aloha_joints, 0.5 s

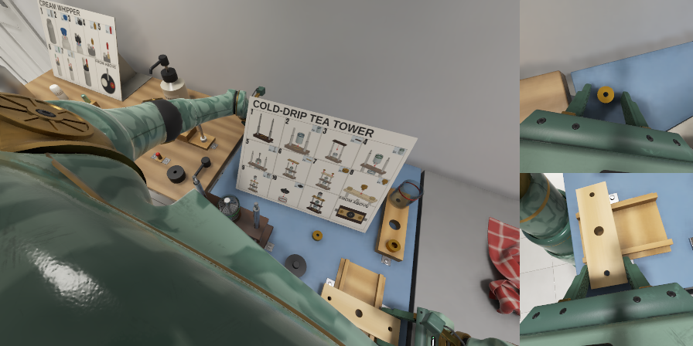R joints 64 57 -116 107 -94 32 -80, 270 -196 21, -14 53 -83, 96 27 1, 58. L joints 43 40 -50 45 -110 38 -39, 588 439 16, 56 -14 -82, -23 -97 0, 54. Torso joints 405. Base. Head 41 57. Camera 97 46 649, 41 35 -84, 65 -76 0
[0.743, 0.706, -0.873, 0.781, -1.917, 0.666, -0.675, 0.49, 1.110, 1.002, -2.031, 1.863, -1.648, 0.562, -1.402, 0.52, 0.405, 0.000, 0.000, 0.000, 0.711, 0.999]

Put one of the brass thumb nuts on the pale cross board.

[0.748, 0.701, -0.877, 0.769, -1.920, 0.670, -0.678, 0.18, 1.110, 1.000, -2.031, 1.862, -1.647, 0.562, -1.402, 0.43, 0.405, 0.000, 0.000, 0.000, 0.709, 0.999]
